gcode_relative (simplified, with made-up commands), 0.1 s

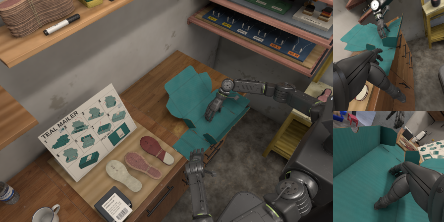R 552 -150 923, -7 5 -100, 7 100 4, 81, tips 13 -11 103, 18 89 104, 4 90 105, -11 90 102, -24 88 86. L 424 190 979, -9 -12 -99, -55 83 -6, 81, tips 17 18 100, 22 -120 82, 4 -100 96, -12 -93 92, -27 -83 80. Base. Camera 222 696 2082, 39 -47 -79, -76 -65 1

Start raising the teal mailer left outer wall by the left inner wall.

T1 G91 G1 X0.0 Y0.0 Z0.0 A0.0 B0.0 C0.0 S73.5
T1 M100 (thumb) 0.1 -1.1 -1.0
T2 G91 G1 X-15.5 Y5.1 Z-14.9 A-0.8 B0.2 C-0.6 S80.4
T2 M100 (middle) 0.0 -1.6 0.2
T2 M100 (ring) 0.2 -1.8 0.2
T2 M100 (little) -0.2 -1.6 0.1
